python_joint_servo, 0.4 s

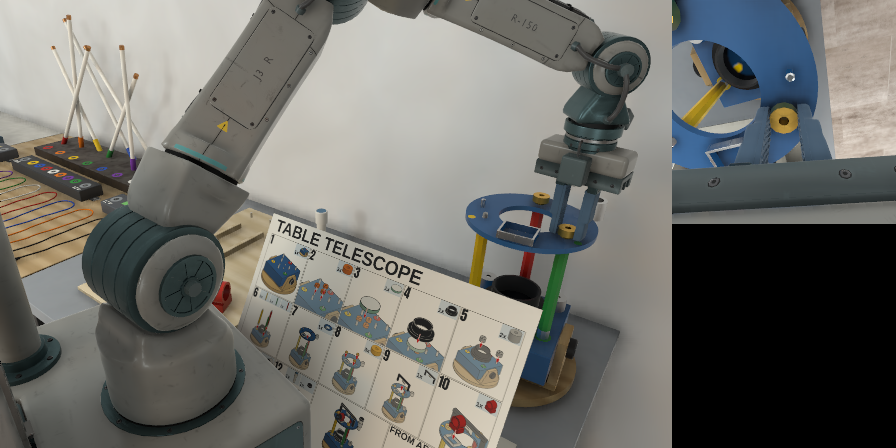R joints -11 38 -47 87 29 69 -48, 578 -186 289, -2 0 -100, 13 -99 0, 23. Torso joints 582. Base. Camera -87 -481 619, 56 69 -45, 78 -63 1
arm.servo_j([-0.190, 0.668, -0.820, 1.513, 0.500, 1.197, -0.845])
arm.gripper.move(0.023)
torso.move(0.582)
base.move(0.000, 0.000, 0.000)

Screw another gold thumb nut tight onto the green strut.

arm.servo_j([-0.299, 0.767, -1.044, 1.510, 0.673, 1.276, 0.027])
arm.gripper.move(0.015)
torso.move(0.580)
